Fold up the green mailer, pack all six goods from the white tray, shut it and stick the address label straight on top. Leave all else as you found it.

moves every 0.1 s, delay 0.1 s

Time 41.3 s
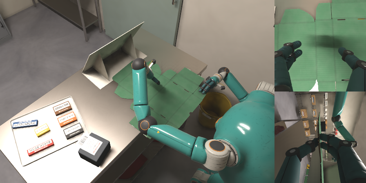C552 R599790468428499430501400499000t500491644i512505646m488505646e688819457 L516766473531587540572506431080t500550646i512452647m488452647e510750383

L451507478503487503500i500504500m500504500e487503469
L452509478503486503500t500499500e488503469
L452508478504486504500t500497500
L452509478504485504500t500496500i500501500m500501500
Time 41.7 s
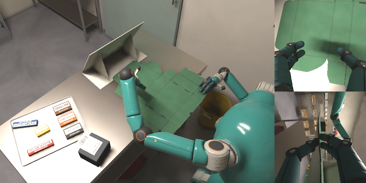C552 R599790468428499430501400499000t500491644i512505646m488505646e688819457 L494769464518586548584512447075t500548646i512456647m488456647e505752370

L452508478504485503500t500499500i500502500m500502500
L452509478503486503500t500494500i500506500m500506500
L453509478503486503500t500498500i500501500m500501500
L458512481503487503500i500499500m500499500
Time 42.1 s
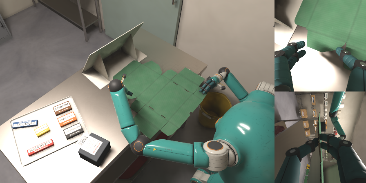C552 R599790468428499430501400499000t500491644i512505646m488505646e688819457 L473773454503583555593518467067t500544646i512460647m488460647e503754360

L466517484503489503500i500497500m500497500
L481521491
L493523497500498501500
L500518502
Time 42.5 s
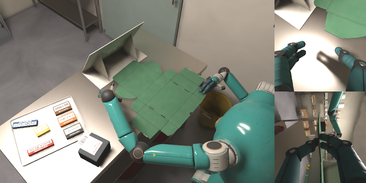C552 R599790468428499430501400499000t500491644i512505646m488505646e688819457 L461781449494581558595522479069t500544646i512458647m488458647e503758356

L501511505
R499500498 L501504509
R498500497 L501501512
R498501497 L500501515
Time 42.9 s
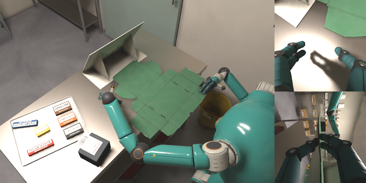C552 R599790467428499430501400499000t500491644i512505646m488505646e688819457 L461784452493581558595522480069t500544645i512457647m488457647e504759359

R497501498 L499501515t500501500
R497500497 L498501515
R497500497 L496501514
R495500499 L494501514
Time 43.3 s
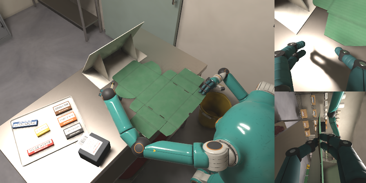C552 R598790466428499430501400499000t500491644i512505646m488505646e688819457 L461784458494581558595522480069t500544645i512457647m488457647e505758366

R493500503 L492501512
R491500506 L491501511
R490500508 L491501509
L495501506
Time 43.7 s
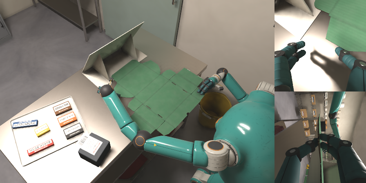C552 R595790468428499430501400499000t500491644i512505646m488505646e685819459 L457784463494581558595522479069t500544645i512457647m488457647e506754373

R498501502
hold
hold
Rt500520489i500486493m500483491 L498499499
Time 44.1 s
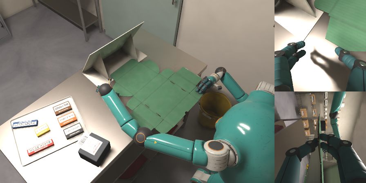C552 R594790469428499430501400499000t500491644i512505646m488505646e684819459 L456784464494581558595522480069t500544645i512457647m488457647e507754374

Rt500507497i500495498m500494497 L497497497
Rt500499500i500501500m500501500 L496495495
Rt500498500i500502500m500502500 L497493496
Rt500497500i500503500m500503500 L499486498
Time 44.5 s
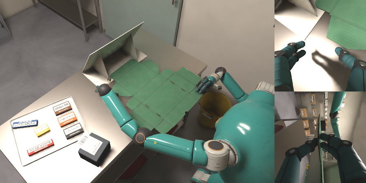C552 R594790469428499430501400499001t500489645i512507646m488507646e684819459 L455782462493581558595522480069t500544645i512457647m488457647e506753373

Rt500496500i500504500m500504500 L501479500
Rt500487500i500514500m500515500 L504478502
R500499499t500479500i500522500m500522500 L511481504500501500500t500504500i500496500m500496500
R503499496t500474501i500526501m500526501 L531487508499506499500t500510500i500490500m500490500e498497496
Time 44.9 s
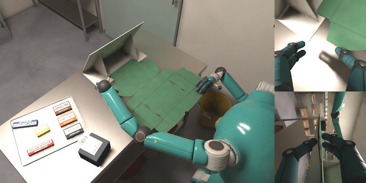C552 R594790469428500430501400499024t500478645i512518646m488519646e684819459 L457774463494581558595522479071t500545645i512457647m488457647e506750374

R506500493t500478500i500525500m500524500 L551492511497511497500i500490500m500490500
R507500491 L560497513496513497500
R507500491t500494500 L562500513497513497500
R506500492 L563501513497513497500
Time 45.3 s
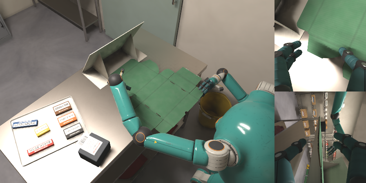C552 R597790465428500430501400499068t500457645i512542646m488541647e687819456 L482772468506584554591518462089t500554645i512448647m488448647e506752373

R506500492 L562501513497512496500
R506500492e504503490 L563501514497513496500
R507500492 L563501514497513497500
R506500492 L562500513497513497500
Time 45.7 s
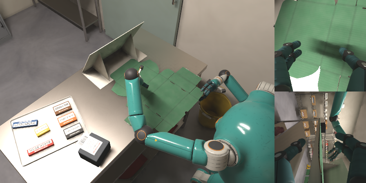C552 R599790462428500430501400499069t500456646i512543646m488543646e689820452 L509772473519586548583512445089t500554645i512447647m488447647e509755379

R505500492 L562501513496513497500e511500522
R503499492 L562502513496513497500e512498523
R502499493499501498500 L559502513497512497500e514501524
R499498492494505491500 L543506509498509498500
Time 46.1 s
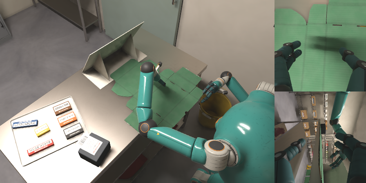C552 R601789458428500431500400500069t500456646i512543646m488543646e691820450 L536773478531587539571506430089t500554645i512447647m488447647e514756389

R495496491488509484500 L524510505499505499500
R490495491485511479500 L510512502
R485494493484512477500 L503514501
R484495496484513476500e503496510 L500514500
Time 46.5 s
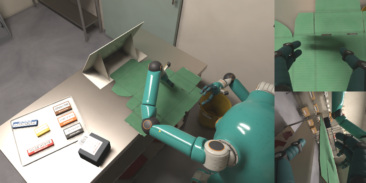C552 R597788455419510442473406522069t500456646i512543646m488543646e696818449 L543778480533587537568505427089t500554645i512447647m488447647e516759391

R484496498483514477500 L500514500
R483498500483514478500 L500513500
R484499502484514479500e498493526 L500512500
R490500502490509487500e501492521 L500507500
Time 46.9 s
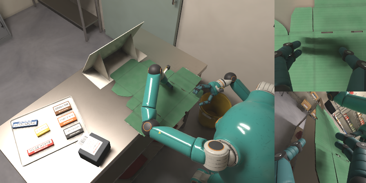C552 R589787455415525455452428550069t500456646i512543646m488543646e695816457 L543784480533587536568505427089t500554645i512447647m488447647e516762390

Re502496508 L500502500
R500500500
hold
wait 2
L500502500
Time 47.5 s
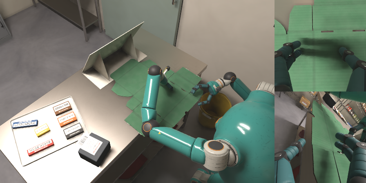C552 R589787455414527456451431554069t500456646i512543646m488543646e696815460 L543784480533587537568505427089t500554645i512447647m488447647e516762390

L500504500
L500506500
L500507500
L500508500
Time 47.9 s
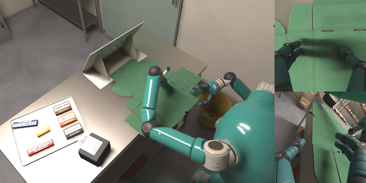C552 R589787455414527456451431554069t500456646i512543646m488543646e696815459 L543785480533587537568505427090t500554645i512447647m488447647e516763389

L500509500
hold
hold
R488501507
R478499513
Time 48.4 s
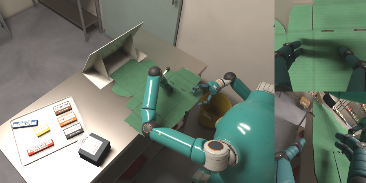C552 R588787455414527456451431554069t500456646i512543646m488543646e694815461 L543786480533587537568505427090t500554645i512447647m488447646e516763389

R479488513
R487477510
R490472508
R489470509
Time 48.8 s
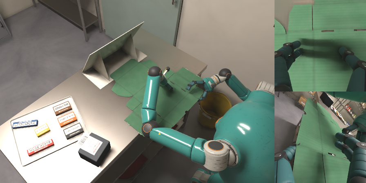C552 R581781460415527456450431553072t500454645i512543646m488543646e685813472 L543786480533587537568505427090t500554645i512447647m488447646e516763389

R486473513t500504500 L500508500
R482477517t500507500e473490523 Lt500501501
R478483521t500509500
R475490523t500511500 Lt500503501
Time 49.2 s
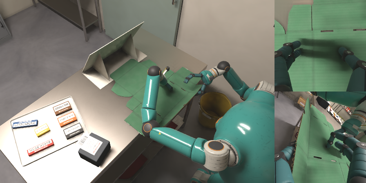C552 R575771465415528455450432553077t500449645i512543646m488543646e674808482 L543785480534587536568504427089t500552645i512447647m488446647e517763390

R475499523t500513500 Lm500502501
R479504520t500514500 Lt500504500
R496502504t500515500 Lm500503501
R515497487t500513500 Lt500505500
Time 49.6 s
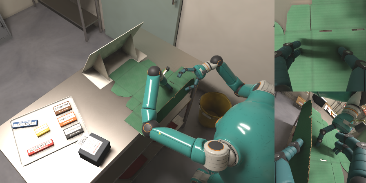C552 R567770473415528455450432553072t500454645i512543646m488543646e669807485 L542785480534587537569504427089t500552646i512447647m488444647e517763389

R524495478t500509500 Lm500504501
R524495477e516506490 Lt500505499m500505500
R516497485t500503500 Lt500506499
Rt500499500 Lm500505500
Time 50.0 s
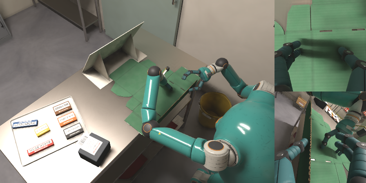C552 R576768464414527456451431554062t500463645i512543646m488543646e676809482 L542785480533587537569505427089t500553646i512447647m488445647e516763389

Rt500498500
Rt500497500 Lt500506500m500505501
Rt500496500 Lm500506501
Rt500496500
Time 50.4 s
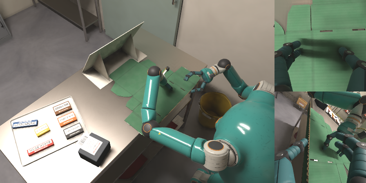C552 R577768464414527456451431553065t500461645i512543646m488543646e676809481 L542785480533587537569505427090t500553645i512447647m488446646e516763389

Rt500496500e508494506
Rt500497500e519483515
R500500500t500497500e526475520
Re526472521
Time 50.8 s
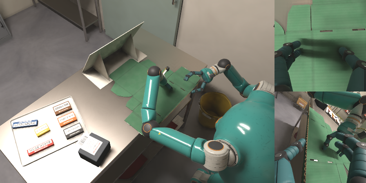C552 R577768463415527456450432553069t500456645i512543646m488543646e682802487 L542785480533587537569505427090t500554646i512447647m488446647e517763389

Re525469520 Lt500506499m500506500
Re523468519 L502509498
Re520466517
Rt500501500e518465516 Lt500505500m500506501
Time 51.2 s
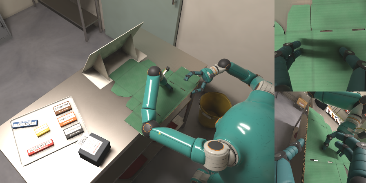C552 R577768463415527456450432554071t500455645i512543646m488543646e692788495 L542786480533587537568505427090t500555645i512447647m488447646e516763389

Re516463515 L501508499m500506501
R500500501e513463513
Rt500502500e511462512 Lt500504500
Re508463510
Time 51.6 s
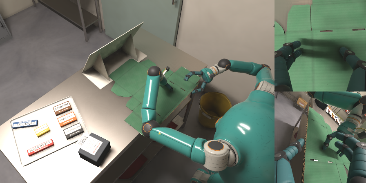C552 R577768463415527456450432554071t500455645i512543646m488543646e698772501 L542785480533587537568505427091t500556645i512447647m488447646e517763389

Re505471507 Lt500503500
Rt500502500
L502509498
Lt500502500
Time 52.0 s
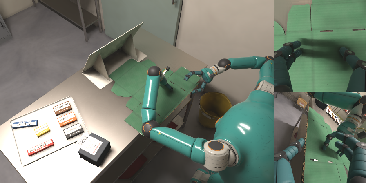C552 R577768463415527456450432554071t500455645i512543646m488543646e699764503 L542785480533587537568505427091t500555645i512447647m488447646e517763389

Rt500502500
Rt500503500
R502494505498502494500 L497497496498499500500
R506484513494505484500 L489475490496497499500t500502500
R507478520491508477500 L484456486497495499500t500499500m500503501
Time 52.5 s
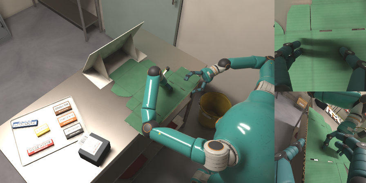C552 R578766465416532457447437557069t500457646i512543646m488543646e700756505 L541784479533587536569503428091t500557645i512447647m488450647e516761389

R505478523489509474500t500499500 L486451483497494500500t500498500m500497500
R502480525486509477500 L494461480497496500500t500498500m500495499
R498486525480509484500 L504478478498498499500t500498500m500496499
R494491525476510489500 L513491475
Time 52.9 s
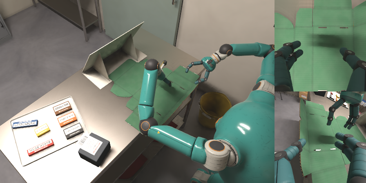C552 R579758475425552459439469573069t500457645i512543646m488543646e696743507 L537766471531589535574500433090t500555645i512447647m488449647e512753386

R490493526475511491500 L520496473
R488494527475512491500 L522498471
R487495528475512490500 L522499470
R487495529475511490500 L522499471
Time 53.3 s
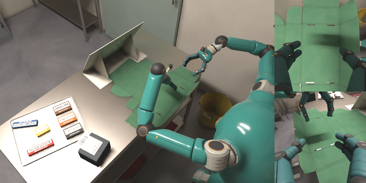C552 R575755487425546453451509587069t500456645i512543646m488543646e690747510 L545764459531589535575500433090t500554645i512447647m488447647e509756379

R488494529475511491500 L523499471
R488496527475512491500e487502504 L522499471e495501487
R486498526475512490500 L521500471
R484501526476511490500 L519504476
